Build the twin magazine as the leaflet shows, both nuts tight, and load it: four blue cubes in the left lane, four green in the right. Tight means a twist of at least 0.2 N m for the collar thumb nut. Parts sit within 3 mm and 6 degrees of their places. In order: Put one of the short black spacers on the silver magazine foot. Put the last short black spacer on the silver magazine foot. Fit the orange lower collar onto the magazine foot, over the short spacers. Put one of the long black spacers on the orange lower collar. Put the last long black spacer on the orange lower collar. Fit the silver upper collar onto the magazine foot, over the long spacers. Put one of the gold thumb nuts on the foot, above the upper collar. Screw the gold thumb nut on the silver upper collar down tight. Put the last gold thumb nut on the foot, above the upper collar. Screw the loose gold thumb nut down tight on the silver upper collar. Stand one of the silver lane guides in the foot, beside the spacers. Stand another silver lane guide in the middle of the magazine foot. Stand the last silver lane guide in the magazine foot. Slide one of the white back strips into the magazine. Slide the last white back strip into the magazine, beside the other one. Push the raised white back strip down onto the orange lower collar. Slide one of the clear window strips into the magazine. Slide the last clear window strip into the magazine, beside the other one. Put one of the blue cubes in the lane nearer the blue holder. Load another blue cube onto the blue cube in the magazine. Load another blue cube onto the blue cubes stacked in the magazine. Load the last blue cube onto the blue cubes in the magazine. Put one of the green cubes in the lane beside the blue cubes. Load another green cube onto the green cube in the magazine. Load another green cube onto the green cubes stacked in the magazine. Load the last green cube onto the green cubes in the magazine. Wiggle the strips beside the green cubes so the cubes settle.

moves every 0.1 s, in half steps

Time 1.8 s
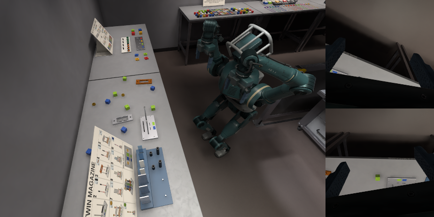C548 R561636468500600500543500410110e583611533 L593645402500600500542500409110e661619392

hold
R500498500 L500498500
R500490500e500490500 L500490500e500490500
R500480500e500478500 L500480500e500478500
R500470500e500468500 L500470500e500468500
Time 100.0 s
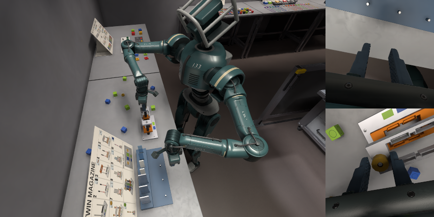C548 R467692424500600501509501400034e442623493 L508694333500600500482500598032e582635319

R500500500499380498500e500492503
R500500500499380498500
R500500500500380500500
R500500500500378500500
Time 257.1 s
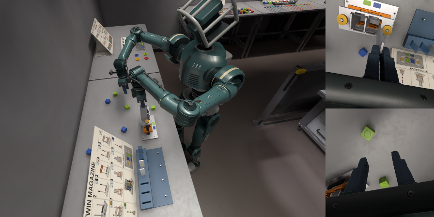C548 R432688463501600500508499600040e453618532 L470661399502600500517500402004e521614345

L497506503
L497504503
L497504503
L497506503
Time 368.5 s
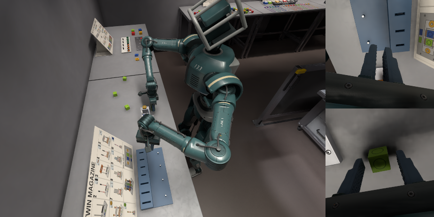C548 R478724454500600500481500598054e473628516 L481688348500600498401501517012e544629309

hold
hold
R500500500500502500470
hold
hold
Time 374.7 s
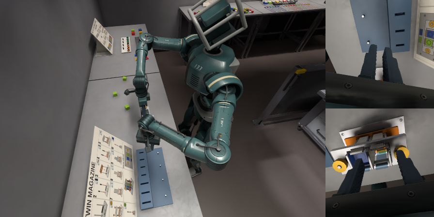C548 R466684415499600500482500598054e472610486 L481688348500600498401501517012e544629309

R421508508500488500500
R402526513500484500500
R398538522500482500500
R404544535500482500500
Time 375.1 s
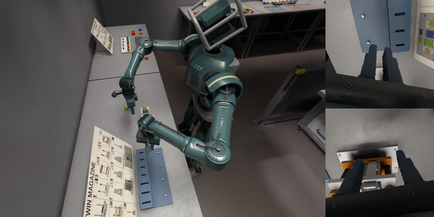C548 R445691418500600500470500595054e471617486 L481688348500600498401501517012e544629309

R414546547500480500500
R427548565501480502500
R440548581500480503500
R459546591498482501500
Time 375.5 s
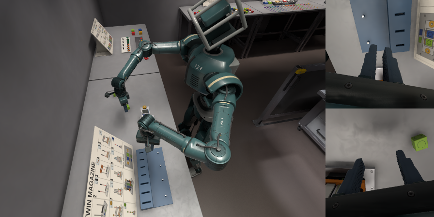C548 R431701433500600500456500590054e470624492 L481688348500600498401501517012e544629309

R475542598500482500500
R485540598500484500500
R491538590500486500500
R495536563500490500500
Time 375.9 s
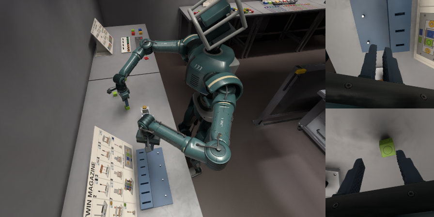C548 R428709454500600500446500584054e471628507 L481688348500600498401501517012e544629309

R498528535500494500500e502508519
R500518516e500500503
Re500498500
hold
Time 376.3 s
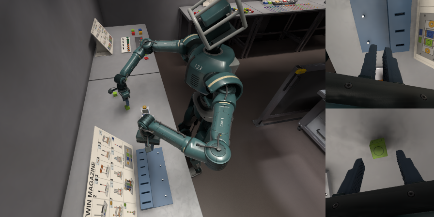C548 R428712457500600500445500583054e471629510 L481688348500600498401501517012e544629309

hold
R500512497
R499526496501500502500
R500538497
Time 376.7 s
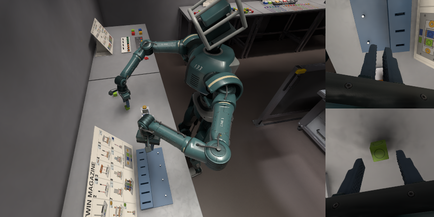C548 R428716456500600500445500583054e471630509 L481688348500600498401501517012e544629309

R499542498
R500540500
R500530500
R500516500
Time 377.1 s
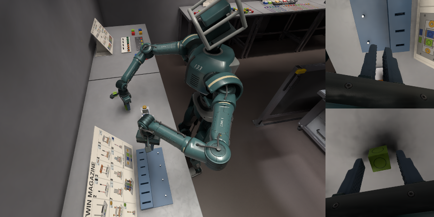C548 R428724456500600500445500583054e471635506 L481688348500600498401501517012e544629309

hold
hold
hold
R500500500500500500470
hold
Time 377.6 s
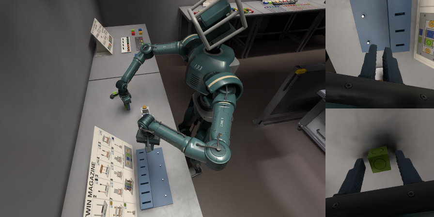C548 R427724456500600500445500583048e471636506 L481688348500600498401501517012e544629309

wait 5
R500500500500500500494
hold
hold
hold
hold
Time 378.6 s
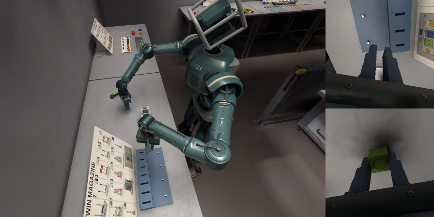C548 R427724456500600500445500583029e471636506 L481688348500600498401501517012e544629309

R500480500
R502458499
R500434497500502500500
R505422493
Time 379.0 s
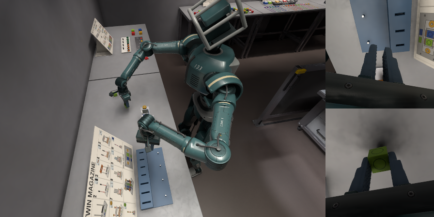C548 R428716456499600500445499584029e471631508 L481688348500600498401501517012e544629309

R511410488502504499500
R517410483502506499500
R525412474500508500500
R535418464500510500500
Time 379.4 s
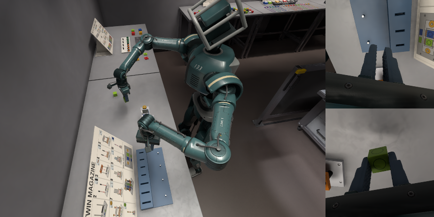C548 R431697452499600500449499586029e472620511 L481688348500600498401501517012e544629309

R546428452499512498500
R557434440499516498500e501458476
R565450434502518499500e502460467
R572464427502520499500e500468456
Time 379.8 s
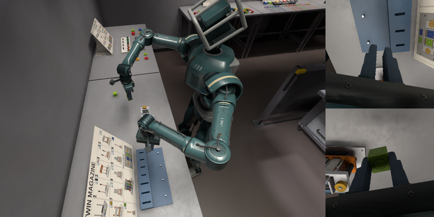C548 R443683440499600501459499591029e472611506 L481688348500600498401501517012e544629309

R578478422500522500500e499476449
R580488418499522498500e501480442
R579496419499522498500e502488436
R574504426500522500500
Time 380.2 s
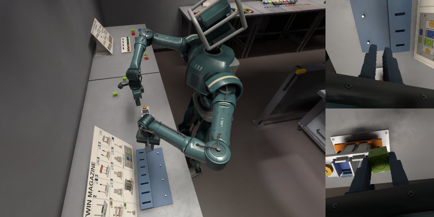C548 R460680423500600501474499597029e472607494 L481688348500600498401501517012e544629309

R556512446500516500500
R536516465499510498500
R516512484
R503504495
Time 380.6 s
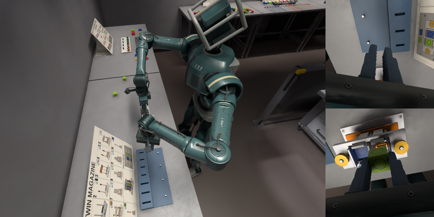C548 R469682414500600501482499598029e472608486 L481688348500600498401501517012e544629309

hold
hold
hold
R500504503501500502500
R501508502
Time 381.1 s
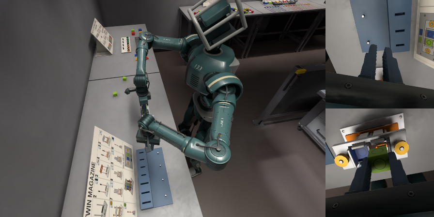C548 R469683414500600501482499598029e472608485 L481688348500600498401501517012e544629309

R501510502500500503500
R501510502
R501510502
R500512500
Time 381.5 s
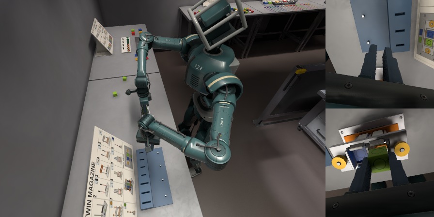C548 R469685414499600501483499598029e472609485 L481688348500600498401501517012e544629309

R500512500
R500510500
R500510500
R500510500
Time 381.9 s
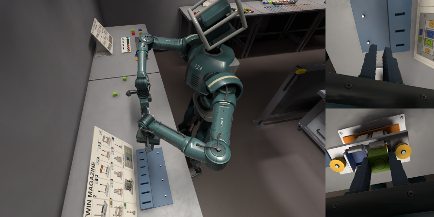C548 R469687414499600501482499598029e472610485 L481688348500600498401501517012e544629309

hold
R500502500
hold
hold
R500500500500500500525
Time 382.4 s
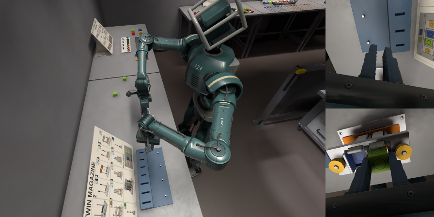C548 R469688414499600501482499598030e472610485 L481688348500600498401501517012e544629309

hold
hold
hold
hold
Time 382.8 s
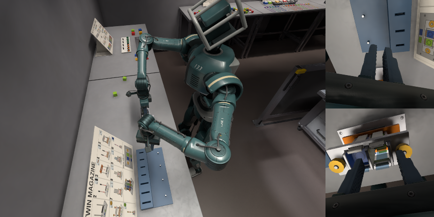C548 R469688414499600501482499598054e472610485 L481688348500600498401501517012e544629309

hold
hold
hold
hold
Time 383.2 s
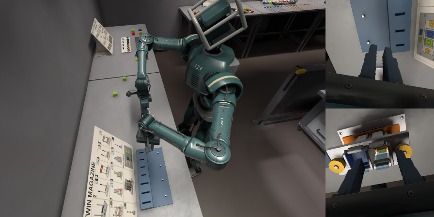C548 R469688414499600501482499598054e472610485 L481688348500600498401501517012e544629309

hold
hold
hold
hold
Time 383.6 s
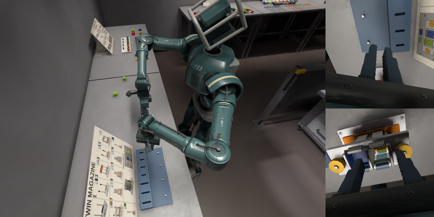C548 R469688414499600501482499598054e472610485 L481688348500600498401501517012e544629309

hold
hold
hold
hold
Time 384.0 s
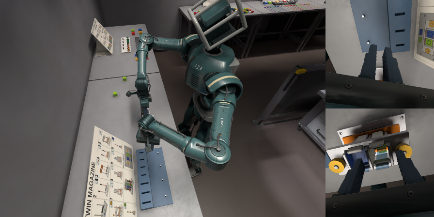C548 R469688414499600501482499598054e472610485 L481688348500600498401501517012e544629309

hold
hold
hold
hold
R494484502
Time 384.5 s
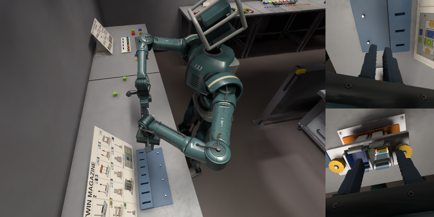C548 R469688414499600501482499598054e472610485 L481688348500600498401501517012e544629309

R481472508
R450480521498498504500
R420498535498496507500
R403514546499496508500
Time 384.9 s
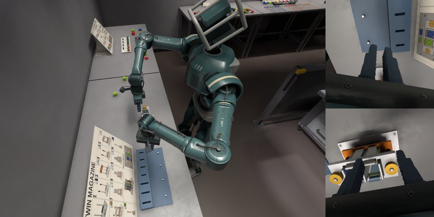C548 R456685420495600500481499598054e472609490 L481688348500600498401501517012e544629309

R399524550498494510500
R400528554498494510500
R403528559498494510500
R409530565498494510500
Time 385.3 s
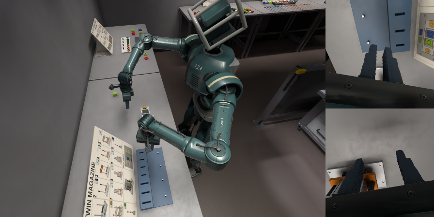C548 R435691432489599498476500597054e471615498 L481688348500600498401501517012e544629309

R412530573496494511500
R417528579497494513500
R423528582497494513500
R428528585498494510500
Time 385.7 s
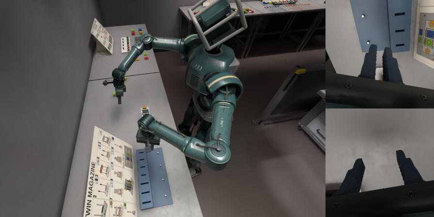C548 R418697449481598495472500596054e471620507 L481688348500600498401501517012e544629309

R435528590498494510500e507516543
R440528596496494511500
R447526596496494511500
R453526601498494510500
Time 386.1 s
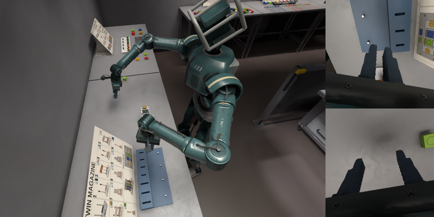C548 R405703470475596491467500594054e473624518 L481688348500600498401501517012e544630309

R460528603496494508500
R465528602496496508500
R470528592496496508500
R479528569498496507500
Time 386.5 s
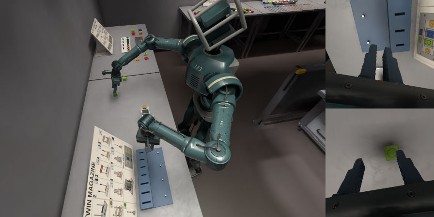C548 R398709491470594488464501593054e477630528 L481688348500600498401501517012e544630309

R488526541
R496516517
R498506504
hold
hold
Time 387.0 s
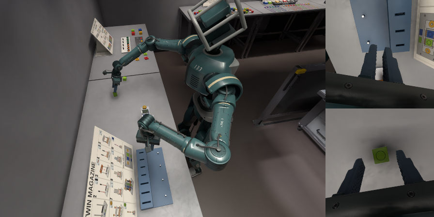C548 R397712494469594487463500593054e478633529 L481688348500600498401501517012e544630309

hold
hold
hold
R500500497
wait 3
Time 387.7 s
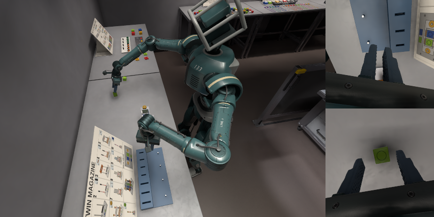C548 R397712494469594487463500593054e478633529 L481688348500600498401501517012e544630309

R497512500e498500491 Le500488503
R494524499498502501500
R496536498
R498542501
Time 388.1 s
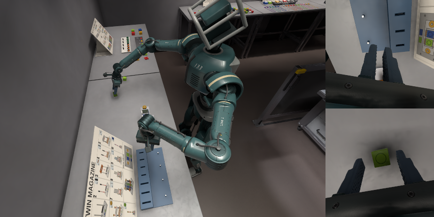C548 R396718494468594487464501593054e477635527 L481688348500600498401501517012e544628309

R500536500
R500530500
R500516500
hold
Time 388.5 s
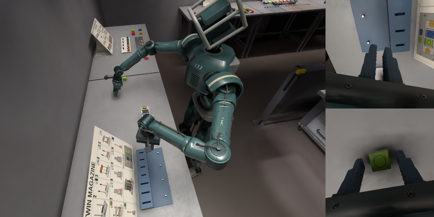C548 R396723494468594487464501593054e477639524 L481688348500600498401501517012e544628309

hold
hold
R500500500500500500470
hold
hold
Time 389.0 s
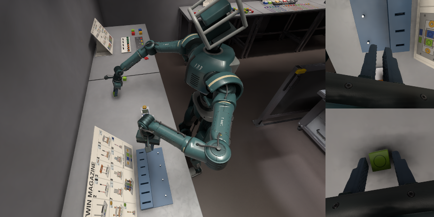C548 R396723494468594487464501593037e477639524 L481688348500600498401501517012e544628309

hold
hold
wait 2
R500500500502500499494
hold
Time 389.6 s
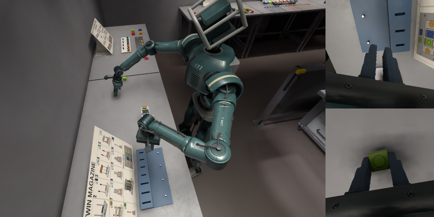C548 R396723494468594488464500593029e477639524 L481688348500600498401501517012e544628309

R500500500500500500500
hold
hold
hold
R499478498
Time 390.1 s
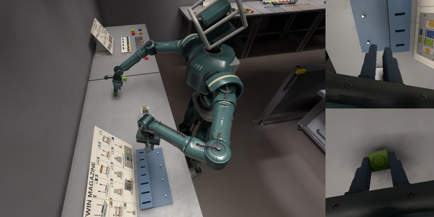C548 R396723494468594487464500593029e477639524 L481688348500600498401501517012e544628309

R499454496
R499432477500502500500
R500422453
R499434420500502500500
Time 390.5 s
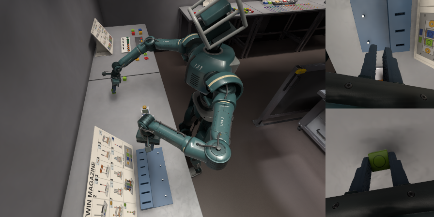C548 R396710489468594488465500594029e476631526 L481688348500600498401501517012e544628309

R499454395500504500500
R500468381500504500500
R504472380500504500500
R514474379500506500500e482480422
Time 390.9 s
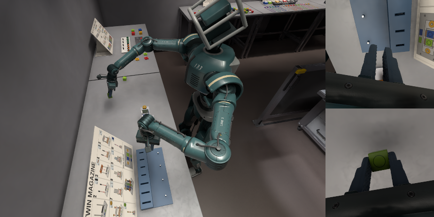C548 R396702465468594489468500595029e472627513 L481688348500600498401501517012e544628309

R523472380500506500500
R537470384500504500500
R550470388500504500500
R565468397498506501500
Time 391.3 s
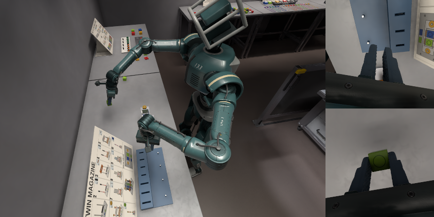C548 R404695440467594490471500596029e470622498 L481688348500600498401501517012e544628309

R578468409500506500500
R591468422500506500500
R600470436500506500500
R610470451500506500500e507454484
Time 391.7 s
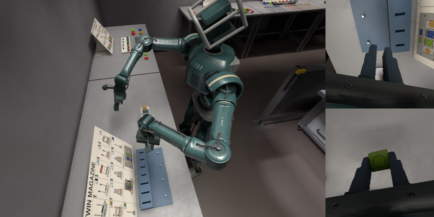C548 R423688422466594492476499597029e471614491 L481688348500600498401501517012e544628309

R616470461499506498500e509452485
R620474473500506497500
R622476482
R621478486500504500500
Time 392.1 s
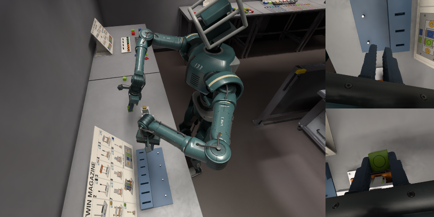C548 R448683416466594493479500598029e473605489 L481688348500600498401501517012e544628309

R615482488500504500500
R587494493500504497500
R556506495e506490479
R527508498e504494486
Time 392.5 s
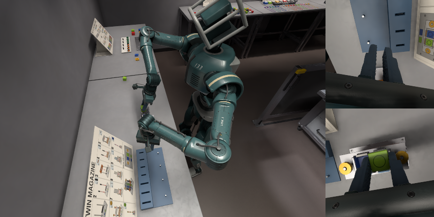C548 R467681414466594494482500598029e474600485 L481688348500600498401501517012e544628309

Re502498496
R502500499500500500500
hold
hold
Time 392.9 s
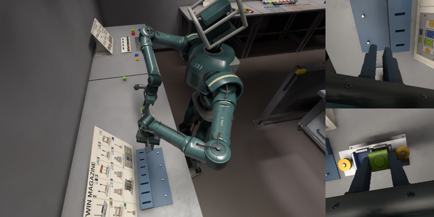C548 R468681414466594494482500598029e475600484 L481688348500600498401501517012e544628309

hold
R500504500
R500508503500502500500
R500510503500502503500
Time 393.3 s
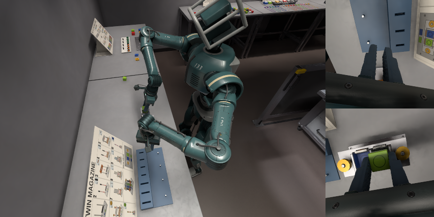C548 R468682414465594494483500599029e474600484 L481688348500600498401501517012e544628309

R500510500
R500510500
R500510500
R500510500
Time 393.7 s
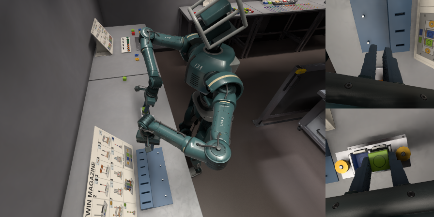C548 R468685414465593494483499599029e474601483 L481688348500600498401501517012e544628309

R500510500
R500510500
R500508500
R500504500
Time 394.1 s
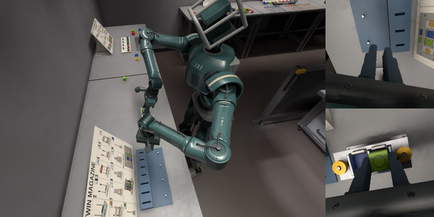C548 R468687414465593494483499599029e474603483 L481688348500600498401501517012e544628309

hold
hold
R500500500500500500525
hold
hold
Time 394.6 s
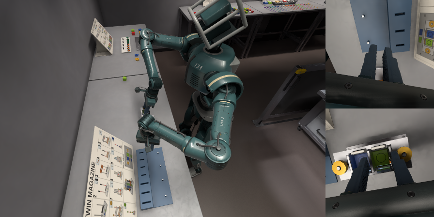C548 R468687414465593494483499599043e474603483 L481688348500600498401501517012e544628309

hold
hold
hold
hold
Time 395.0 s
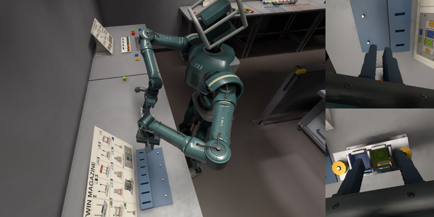C548 R468687414465593494483499599054e474603483 L481688348500600498401501517012e544628309

hold
R498490504
R492476509
R472474529500502500500
